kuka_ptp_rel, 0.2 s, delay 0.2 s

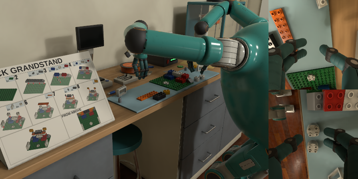R joints 137 60 -99 130 103 -69 93, 367 -89 72, 0 0 -100, 100 1 0, 39, tips 0 -28 145, 12 27 146, -12 27 147. L joints 109 80 -72 109 -81 89 39, 497 253 96, 1 0 -100, 97 -26 1, 23, tips 0 21 145, 12 -20 146, -12 -20 146. Torso joints 374. Base. Camera -319 1129 494, 65 -67 -37, -72 -70 0

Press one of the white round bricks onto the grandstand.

R: PTP_REL {A1 -0.20, A2 -0.09, A3 -0.11, A4 -0.02, A5 -0.17, A6 0.13, A7 0.03}
L: PTP_REL {A1 -1.49, A2 1.59, A3 -0.80, A4 -4.42, A5 0.03, A6 -1.14, A7 2.00}
L: GRIP(25.8)
SET_torso({t1 1.1})
